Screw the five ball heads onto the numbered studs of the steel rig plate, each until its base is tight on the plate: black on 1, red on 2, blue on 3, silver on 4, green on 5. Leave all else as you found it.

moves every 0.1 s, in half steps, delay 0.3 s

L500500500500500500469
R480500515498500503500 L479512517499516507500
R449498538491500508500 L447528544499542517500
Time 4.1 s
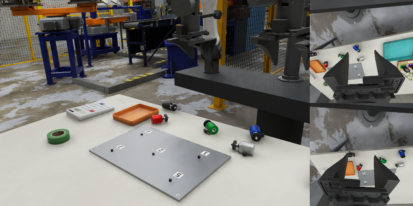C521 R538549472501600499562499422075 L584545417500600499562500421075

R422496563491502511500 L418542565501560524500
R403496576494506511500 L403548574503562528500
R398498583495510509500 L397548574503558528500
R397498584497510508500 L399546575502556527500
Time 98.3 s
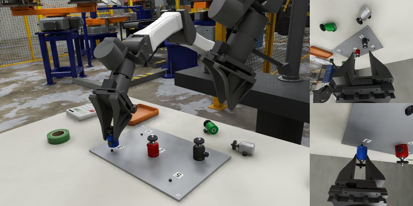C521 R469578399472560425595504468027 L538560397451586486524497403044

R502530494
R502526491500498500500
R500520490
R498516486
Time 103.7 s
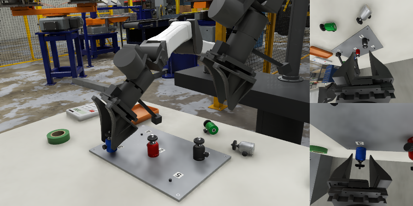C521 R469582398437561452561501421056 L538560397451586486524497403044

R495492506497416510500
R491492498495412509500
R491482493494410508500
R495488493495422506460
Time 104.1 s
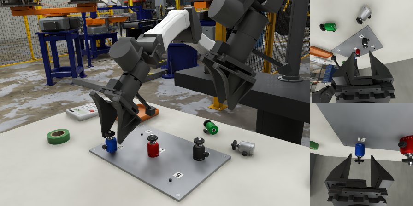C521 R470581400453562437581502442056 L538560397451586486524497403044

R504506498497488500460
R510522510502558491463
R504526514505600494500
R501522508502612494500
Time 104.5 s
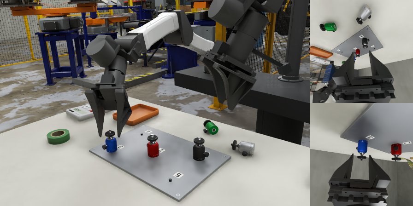C521 R468574398489555417599508491034 L538560397451586486524497403044

R497512500498612496500
R495506496497594500523
R499514504502524501500
R503516510506448502500
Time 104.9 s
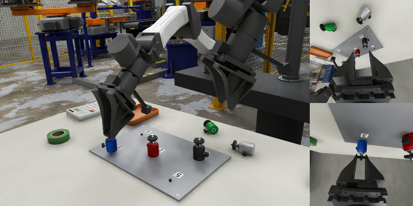C521 R469577399451558435581502441024 L538560397451586486524497403044

R501504511509404505500
R487466500500394510500
R483452489493392512500
R489464488494406511461
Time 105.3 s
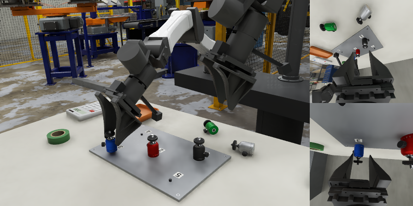C521 R470580399444559441573502432047 L538560397451586486524497403044

R495472483492476507500
R506500499498552496500
R503520505501600493500
R499514502497610495500
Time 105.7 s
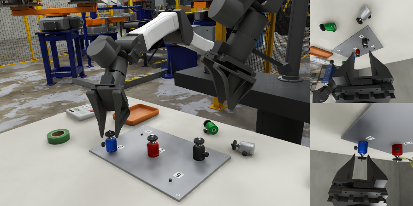C521 R468574398485555418599506487036 L538560397451586486524497403044

R495504496494608498500
R493498489492598501523
R494502495496532502500
R496504502502458507500
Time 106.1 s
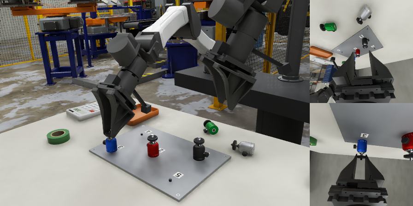C521 R469576399445557439575501434024 L538560397451586486524497403044

R502512514511410506500
R491480508503398510500
R487462497496396512500
R489468488496396512461
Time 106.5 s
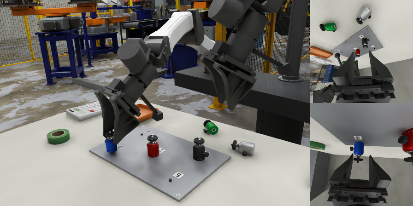C521 R469578398441557443570501429047 L538560397451586486524497403044

R496474486495452506500
R505492494496532499500
R504516508502590494500
R499516504499610494500
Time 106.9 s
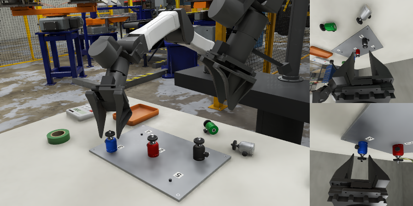C521 R468574397487554417599507489031 L538560397451586486524497403044

R497510500495608496500
R496498492493604499500
R499504492496580499500
R502508494499542502500
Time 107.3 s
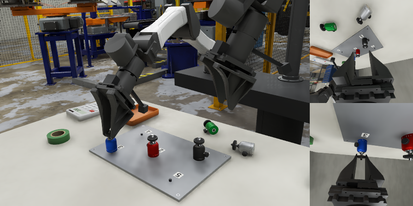C521 R469576399449557436579501439024 L538560397451586486524497403044

hold
hold
hold
R507534513513466500523
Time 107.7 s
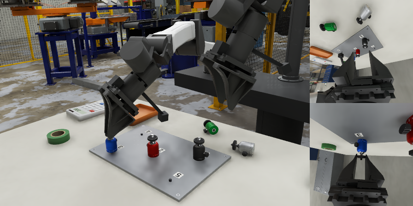C521 R467572397425554461544496410024 L538560397451586486524497403044

R507532521515432504500
R511520524513408506500
R500484510505402507500
R490464497497398510500
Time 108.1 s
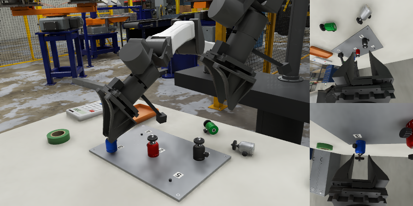C521 R466571396427552456549496413039 L538560397451586486524497403044

R486456486493392512500
R488452483491438511461
R497462485491518505500
R510510503501580493500
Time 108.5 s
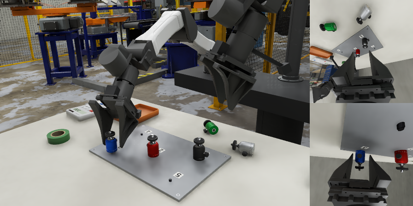C521 R470581400476560423596503472047 L538560397451586486524497403044

R517524504502602488500
R510508497496604492500
R497484490490602497500
R495488493494572498523
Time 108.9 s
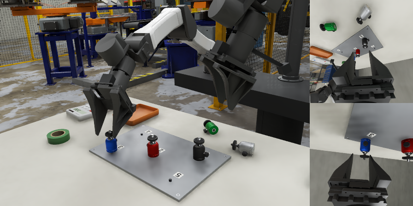C521 R468577399462557427590504456045 L538560397451586486524497403044

R498492499497504500500
R505498504503442502500
R504502511506408505500
R496484505503398510500
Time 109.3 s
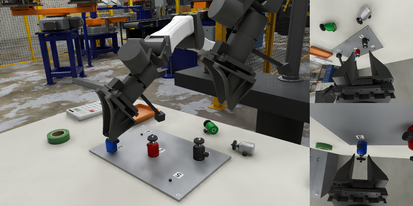C521 R467575398429555456553499415046 L538560397451586486524497403044

R491470495497394510500
R493476492497402510460
R497482490495466506500
R504502501498546496500
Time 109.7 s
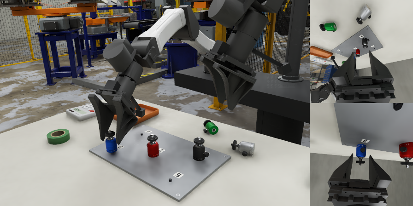C521 R468578399466557425592504461047 L538560397451586486524497403044

R517530511504594485500
R515512504500608490500
R496498502495608496500
R495492496494598498523
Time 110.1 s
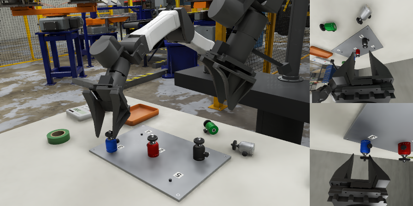C521 R468576398472555422595503468032 L538560397451586486524497403044

R498494499498540499500
R499496507505466504500
R503510515511416506500
R494490508504398508500
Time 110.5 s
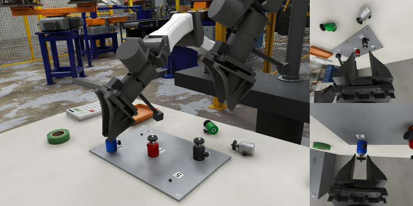C521 R468576398432555452557499418033 L538560397451586486524497403044

R490472500498392512500
R491474493498394512461
R496480489497446508500
R505494494496526499500
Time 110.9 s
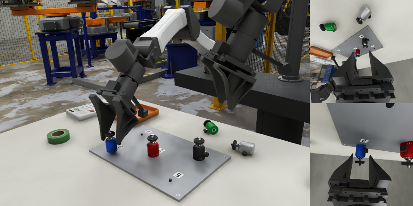C521 R468579399463557427590503456047 L538560397451586486524497403044

R501516508501586493500
R498516506499608494500
R497510500495610496500
R495498493491608498500
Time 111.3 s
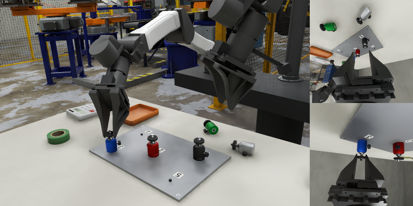C521 R469575398476556421596504473024 L538560397451586486524497403044

R495502493496562499523
R496502499500486503500
R504506501505424507500
R503498505504400508500
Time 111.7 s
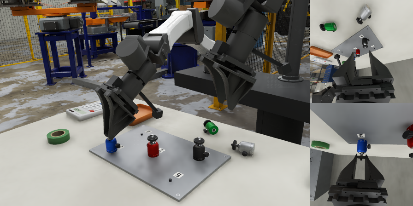C521 R468575398431556454554499416024 L538560397451586486524497403044

R496474499500394510500
R487462490496392512500
R490472490495424509461
R499488492496500502500
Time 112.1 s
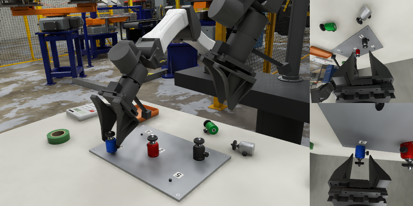C521 R469580399459558430587503451047 L538560397451586486524497403044

R509520507502570491500
R503528512503606492500
R499520504499610494500
R497510498495608496500
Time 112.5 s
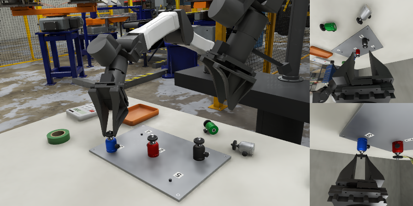C521 R469574397480555419598505479024 L538560397451586486524497403044

R498508493496594499500
R502516497498556499500
R507524501503520500500
hold
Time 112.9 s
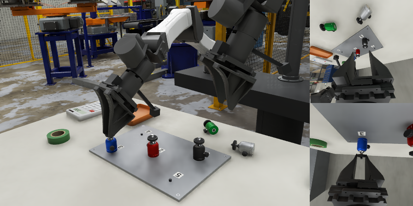C521 R468574398437556446565499424024 L538560397451586486524497403044

hold
R510550516514466496523
R513558528520432498500
R518554522516406500500
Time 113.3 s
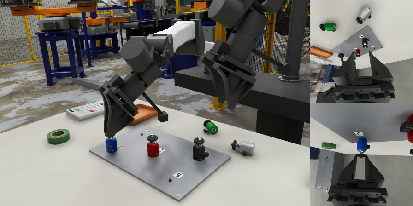C521 R467570397424552460544495410024 L538560397451586486524497403044

R510538516512398502500
R500506503505394504500
R488472486497392508500
R487460477490436510461
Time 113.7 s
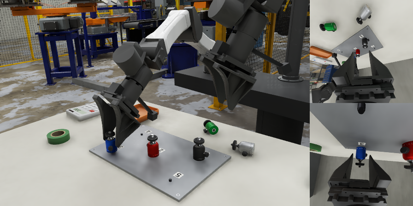C521 R469578400443557441573502432047 L538560397451586486524497403044

R497478488492516504500
R514520508501580493500
R502522507499608494500
R497516500498610496500
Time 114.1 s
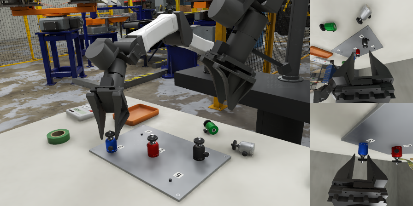C521 R469577398488556418599505489026 L538560397451586486524497403044

R493504492496610499500
R494510495497566500523
R496512505502486504500
R502514504506420505500
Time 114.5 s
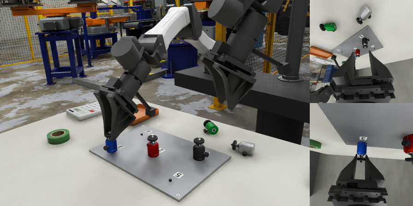C521 R469577399440558445568501427024 L538560397451586486524497403044

R499490502504396508500
R489456491494392511500
R485454483493392512500
R488464483493430509461
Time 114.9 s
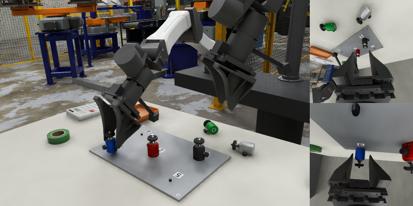C521 R469582400448559438578503437047 L538560397451586486524497403044

R499480489493508505500
R511518509502574491500
R503526512503606492500
R501520506499612494500
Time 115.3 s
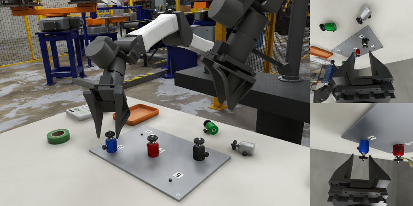C521 R468574397486553417599507488034 L538560397451586486524497403044

R498510499495612496500
R498508496497570498523
R499506502502494501500
R506512505506426505500
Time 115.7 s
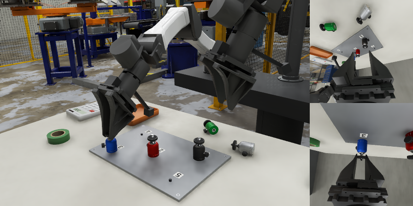C521 R468576398440556442569500428024 L538560397451586486524497403044

R504504508507398508500
R492476501501392511500
R485466490496392512500
R486478492497424510461
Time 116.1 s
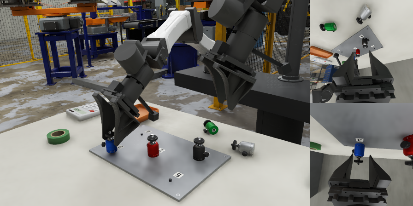C521 R469580399447557438577502436047 L538560397451586486524497403044

R497492495498502503500
R508520509502570491500
R501526511502606491500
R498520506498612493500
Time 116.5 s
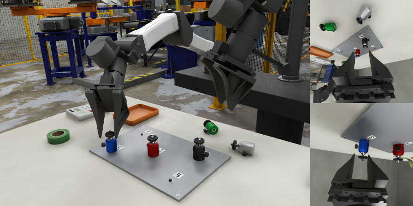C521 R468574397486553417599508489038 L538560397451586486524497403044

R497512498495612496500
R497510498497578498524
R497508500499500502500
R505512504506428505500
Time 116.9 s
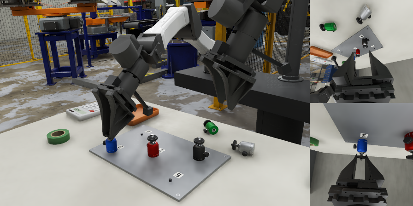C521 R468576398441556441571501430024 L538560397451586486524497403044

R503506510508398506500
R493478502500394510500
R486468492496392512500
R493480492498424509460
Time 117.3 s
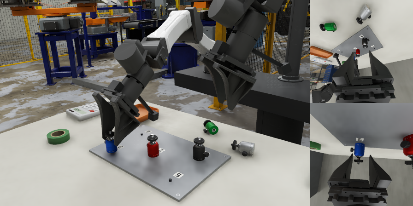C521 R469580399447558438577502436048 L538560397451586486524497403044

R499486492498500503500
R511514506501570493500
R503522510502606494500
R498516506499610494500
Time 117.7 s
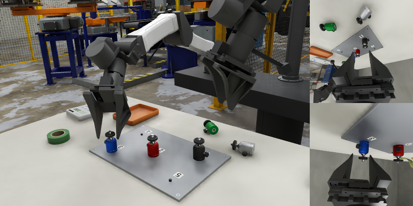C521 R467574397486554417599508489037 L538560397451586486524497403044

R497506498495608496500
R499508494497592498500
R502512497498554499500
hold
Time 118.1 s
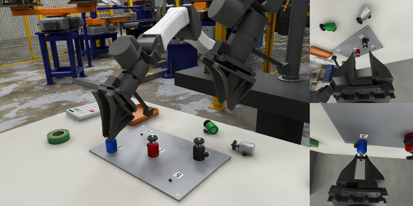C521 R468576398441556442571500429024 L538560397451586486524497403044

hold
R512534514513462500523
R511540524517424501500
R516532525516396502500
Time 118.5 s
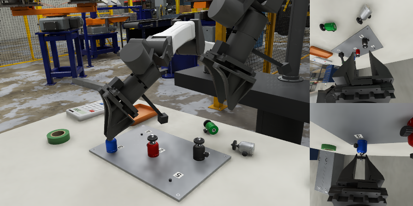C521 R467573397425553460544495410024 L538560397451586486524497403044

R503504512508394506500
R492478494498394509500
R487462482493398509461
R489460481491458508500
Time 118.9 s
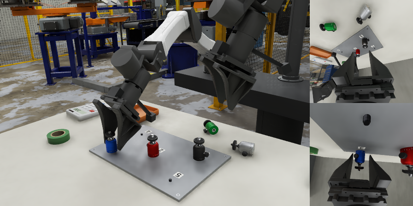C521 R470583400454560435583503444047 L538560397451586486524497403044

R502492497497540500500
R504520511501594493500
R501516506498610493500
R496506499494612495500
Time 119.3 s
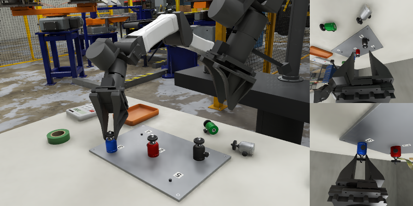C521 R469577398485556419599506486024 L538560397451586486524497403044

R493498492491606498523
R494502498496542499500
R496504505502462501500
R499508514509408505500
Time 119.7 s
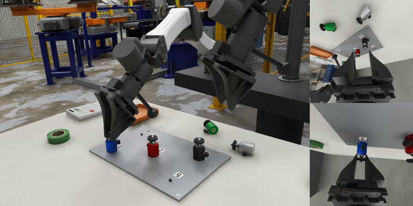C521 R469577399437557447565501424026 L538560397451586486524497403044

R488478506501396508500
R485462493496392512500
R490472487497398510461
R498478483495460506500
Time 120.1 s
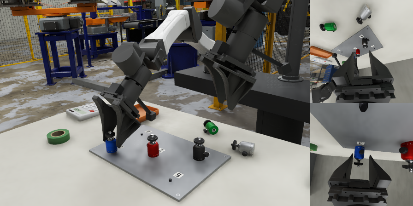C521 R469581399447559439577502436047 L538560397451586486524497403044

R508500499497538498500
R504518511502594494500
R499516507499610494500
R497508500497610498500
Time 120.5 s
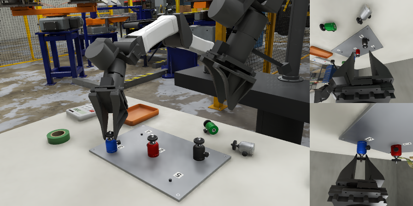C521 R468575397488554417599506490024 L538560397451586486524497403044

R497498495494604501523
R495500496498540503500
R499502504503460505500
R503512515511408506500
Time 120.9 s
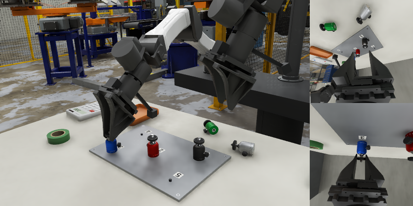C521 R468577398437556447564499423025 L538560397451586486524497403044

R493486509504394508500
R488474498498392512500
R491478493498396512461
R497484488498458506500
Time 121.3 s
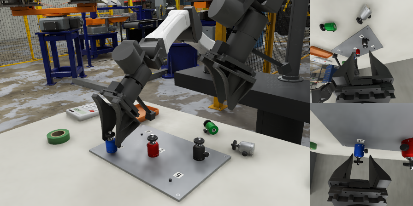C521 R469580399452557434582503443047 L538560397451586486524497403044

R507498498498540496500
R503514510501596493500
R498514506497610495500
R496506499495610496500
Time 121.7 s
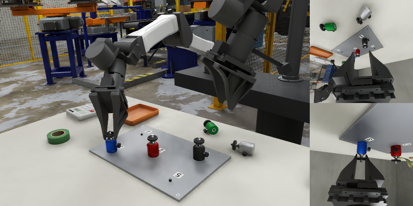C521 R469576397486555418599506486024 L538560397451586486524497403044

R495496493493604499523
R495500496496542502500
R499500504503460505500
R502510514511408506500
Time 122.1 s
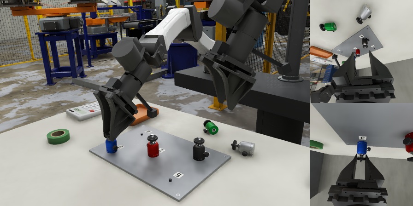C521 R468577398437557447565500424025 L538560397451586486524497403044

R491484508503394510500
R488472496497392510500
R492478491497398510461
R499482489498458506500
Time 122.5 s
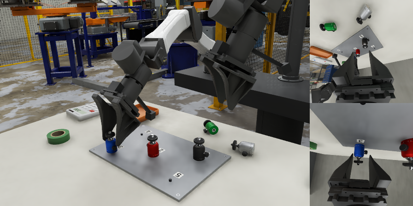C521 R469580399452558434582503443047 L538560397451586486524497403044

R506500499500538497500
R503520510501594493500
R499516507499610494500
R497508500495612496500
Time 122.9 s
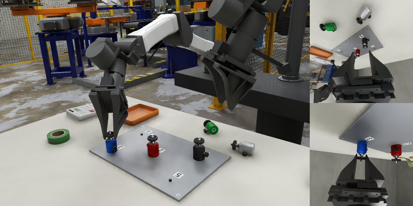C521 R469575397485555418599506486024 L538560397451586486524497403044

R495500493494606498500
R499506494496576499500
R504512498500534500500
hold
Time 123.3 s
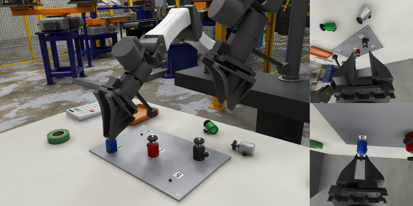C521 R468576398437556447564499423024 L538560397451586486524497403044

hold
R507530513513460500523
R508534522516420502500
R511528519512394504500
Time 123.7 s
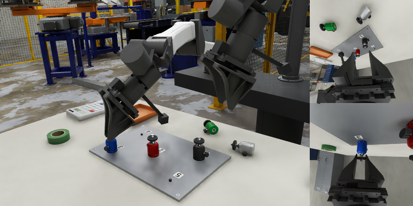C521 R467572397425553460544495410024 L538560397451586486524497403044

R500508510506392505500
R491484495499392507500
R487468484494402511461
R494468482491468508500
